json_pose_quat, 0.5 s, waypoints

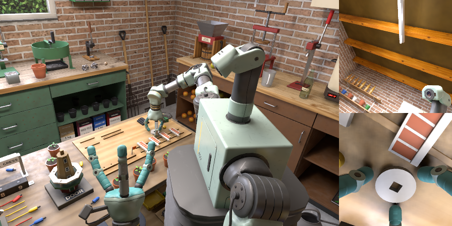R 204 -658 25, 0 0 -100, 82 57 0, 61, tips 0 -39 146, 34 19 146, -34 19 146. L 340 115 475, 5 -56 82, -6 82 57, 142, tips 0 82 147, 71 -41 147, -71 -41 147. Base. Camera 304 562 813, -13 -87 -48, -99 12 5
{"right": {"position": [0.204, -0.658, 0.025], "rotation": [0.001, 0.461, 0.887, -0.002], "gripper": 0.061, "thumb": [0.000, -0.039, 0.146], "index": [0.034, 0.019, 0.146], "middle": [-0.034, 0.019, 0.146]}, "left": {"position": [0.340, 0.115, 0.475], "rotation": [0.954, 0.296, 0.013, 0.037], "gripper": 0.142, "thumb": [0.000, 0.082, 0.147], "index": [0.071, -0.041, 0.147], "middle": [-0.071, -0.041, 0.147]}, "base": [0.000, 0.000, 0.000]}

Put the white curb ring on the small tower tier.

{"right": {"position": [0.204, -0.658, 0.024], "rotation": [0.002, 0.461, 0.887, -0.003], "gripper": 0.050, "thumb": [0.000, -0.033, 0.146], "index": [0.028, 0.016, 0.146], "middle": [-0.029, 0.017, 0.146]}, "left": {"rotation": [0.954, 0.296, 0.012, 0.037]}}
